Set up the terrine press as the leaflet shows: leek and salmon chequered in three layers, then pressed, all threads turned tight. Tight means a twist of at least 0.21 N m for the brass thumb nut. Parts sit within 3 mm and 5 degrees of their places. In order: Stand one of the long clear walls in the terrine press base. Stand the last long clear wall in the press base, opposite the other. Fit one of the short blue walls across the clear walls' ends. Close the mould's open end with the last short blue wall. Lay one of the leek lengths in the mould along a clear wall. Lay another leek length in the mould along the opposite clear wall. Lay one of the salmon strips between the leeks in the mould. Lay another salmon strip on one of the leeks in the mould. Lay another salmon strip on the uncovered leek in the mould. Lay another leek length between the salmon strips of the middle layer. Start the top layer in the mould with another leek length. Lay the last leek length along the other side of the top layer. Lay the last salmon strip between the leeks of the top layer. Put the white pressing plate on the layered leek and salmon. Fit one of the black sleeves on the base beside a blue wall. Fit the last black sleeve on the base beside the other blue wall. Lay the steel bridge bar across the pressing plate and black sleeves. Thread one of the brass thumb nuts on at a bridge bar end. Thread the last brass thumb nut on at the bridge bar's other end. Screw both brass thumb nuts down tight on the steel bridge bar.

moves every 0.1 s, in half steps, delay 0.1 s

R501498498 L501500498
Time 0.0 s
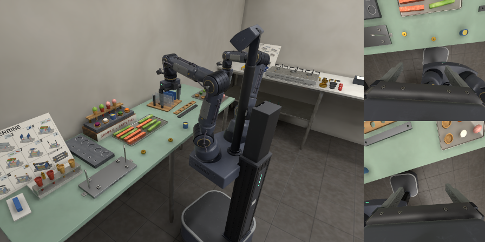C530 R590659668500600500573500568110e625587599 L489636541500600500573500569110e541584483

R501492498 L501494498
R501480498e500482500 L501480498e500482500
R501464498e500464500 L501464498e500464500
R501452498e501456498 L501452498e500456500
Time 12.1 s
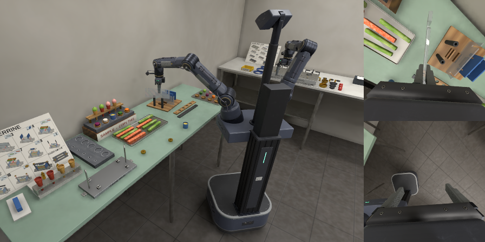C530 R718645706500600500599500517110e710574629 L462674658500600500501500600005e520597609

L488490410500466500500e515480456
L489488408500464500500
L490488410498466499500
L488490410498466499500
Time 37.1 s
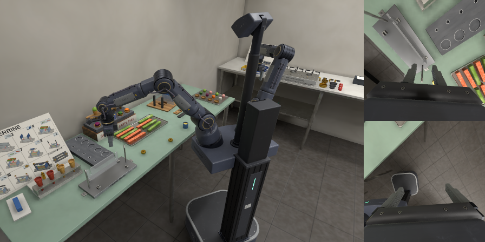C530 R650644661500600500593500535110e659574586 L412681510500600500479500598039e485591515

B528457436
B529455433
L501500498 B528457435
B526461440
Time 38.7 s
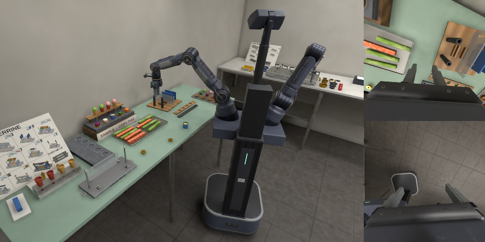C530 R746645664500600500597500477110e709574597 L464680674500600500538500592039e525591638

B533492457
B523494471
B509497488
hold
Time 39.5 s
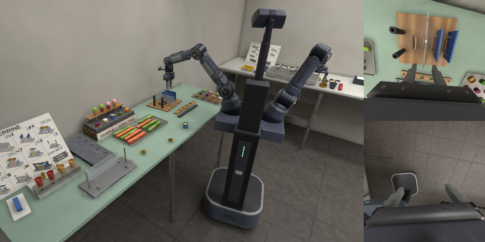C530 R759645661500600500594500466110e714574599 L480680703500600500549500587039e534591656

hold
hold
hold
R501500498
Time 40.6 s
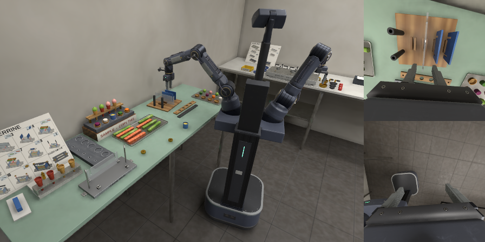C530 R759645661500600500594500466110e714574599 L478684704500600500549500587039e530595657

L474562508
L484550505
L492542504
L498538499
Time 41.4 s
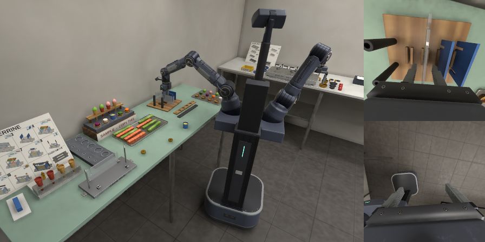C530 R759645661500600500594500466110e714574599 L473706706500600500548500587039e522607662

L503506499
hold
L501498498
L501498498500500500460
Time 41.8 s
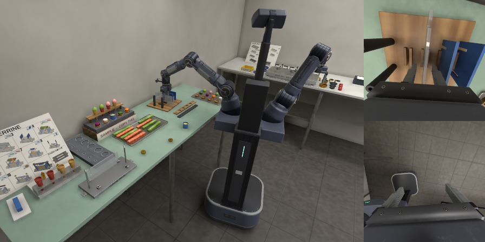C530 R759645661500600500594500466110e714574599 L473708706500600500548500587039e522607662

hold
hold
hold
hold
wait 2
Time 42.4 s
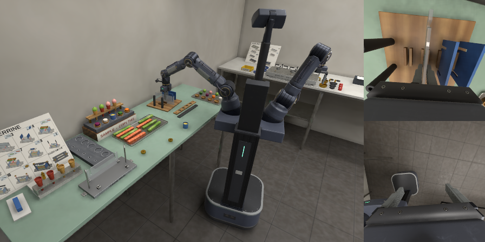C530 R759645661500600500594500466110e714574599 L473707706500600500548500587006e522607662

hold
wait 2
L501486498
L501472498
L501446498500498500500
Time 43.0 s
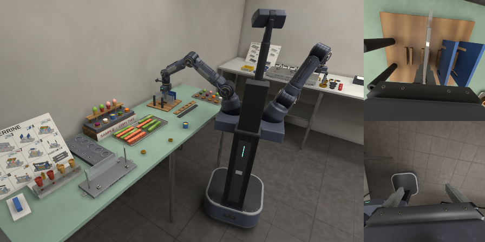C530 R759645661500600500594500466110e714574599 L473706706500600500549500587005e522607662

L505428497500492500500e518470485
L509428499500482500500e522468486
L512440496500472500500
L513448498501468498500
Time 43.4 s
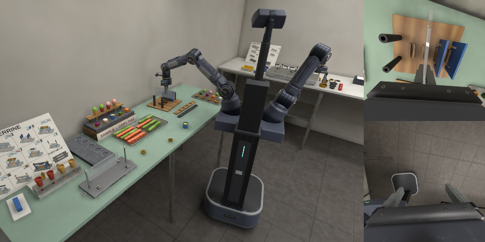C530 R759645661500600500594500466110e714574599 L474691706500600500537500593005e528599659

L514454496500466500500
L515456499500466500500
L515456499500468500500
L513456498500468500500
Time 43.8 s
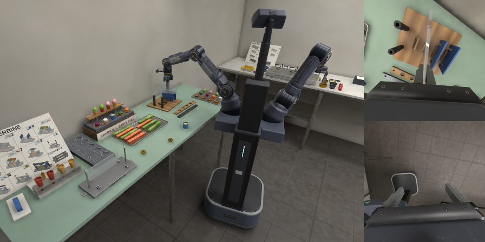C530 R759645661500600500594500466110e714574599 L478681706500600500512500599005e533594659

L514456496500468500500
L513458498500470500500
L511464497500474500500
L508474496500480500500
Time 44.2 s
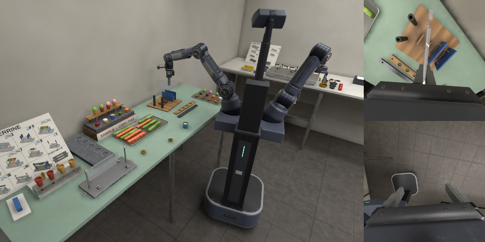C530 R759645661500600500594500466110e714574599 L480673706500600500489500599005e537590658

L505482497500488500500
hold
hold
hold
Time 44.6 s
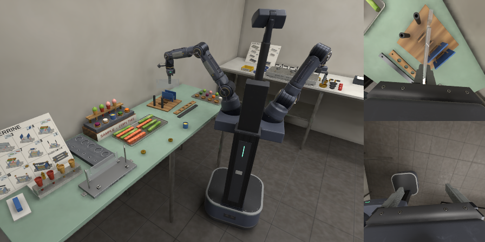C530 R759645661500600500594500466110e714574599 L481671706501600500484500599005e538589658

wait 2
B496502506
B488504516
B478507527
B470510538
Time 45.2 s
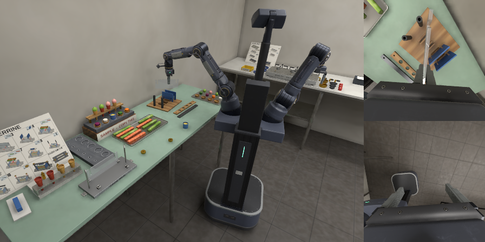C530 R756645663500600500595500469110e711574598 L476671699500600500481500598005e532589650

B462513548
B456514556
B450515563
B445517570
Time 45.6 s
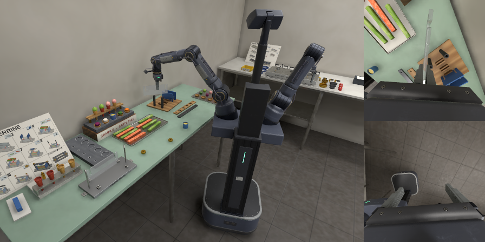C530 R734645666500600500599500484110e699574596 L452671658501600500466500594005e514589616

L502496494502498501500 B442518574
B439518579
B439518577
B440518575
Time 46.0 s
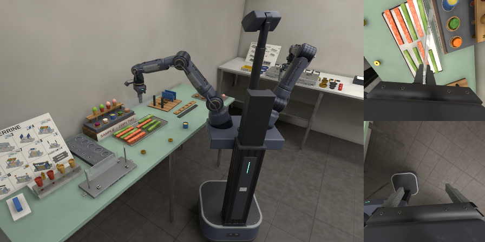C530 R705645666500600500600500504110e688574591 L431671601500600501447500585005e503589579

B441517575
L503498499 B445516571
B451515562
B457514555
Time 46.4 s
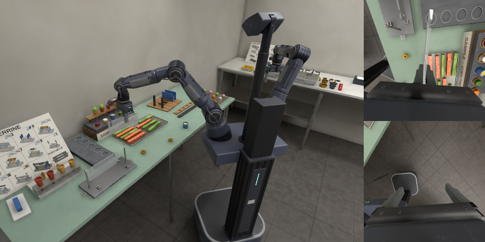C530 R672644658500600500596500529110e672574580 L422671528500600501427499569005e497589519

B464512546
B472510537
B481506525
B489503514
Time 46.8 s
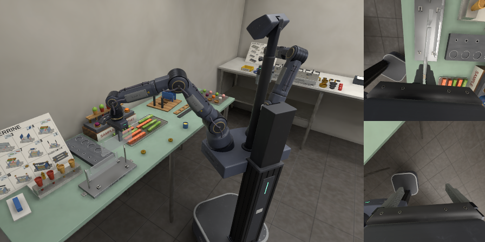C530 R656644650500600500591500541110e666574574 L425671489500600501419499559005e500589493

hold
hold
hold
hold
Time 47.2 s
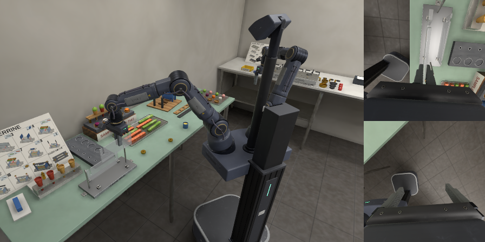C530 R654645650500600500591500542110e666574574 L426671485500600501418500558005e500589491

hold
hold
hold
L501510498
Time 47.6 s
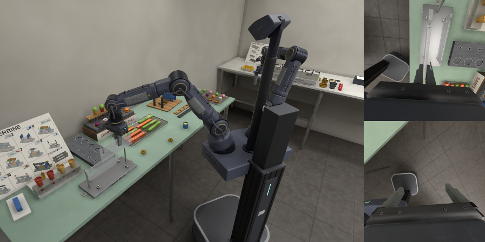C530 R654645650500600500591500542110e666574574 L426671485500600501418500558005e500589491

L501524498
L499544497
L497556495
L497546495499498502500
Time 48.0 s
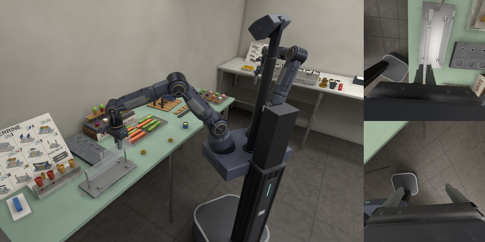C530 R654645650500600500591500542110e666574574 L425680484500600501418500558005e497592490

L499530497
L503514499
hold
L503496499
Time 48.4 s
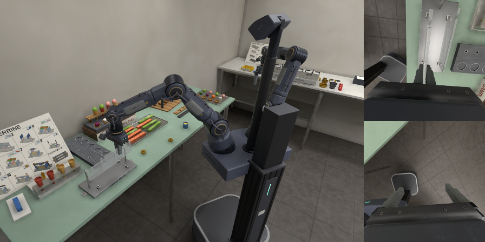C530 R654645650500600500591500542110e666574574 L425685484499600500418499557005e496593490

hold
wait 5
L498506493
L494518485
L487536477503502499500
